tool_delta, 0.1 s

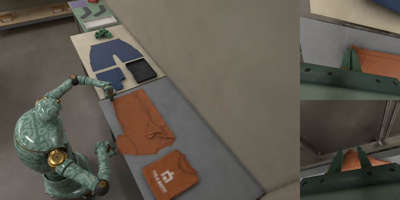R -225 1407 593, 35 91 24, -47 -5 88, 39. L -310 1379 1090, 5 100 3, 88 -6 47, 3. Base. Camera 2193, 3 78 63, 100 -4 0

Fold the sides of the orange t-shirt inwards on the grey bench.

R495501503500500500500 L501500504501500500497 B500500500
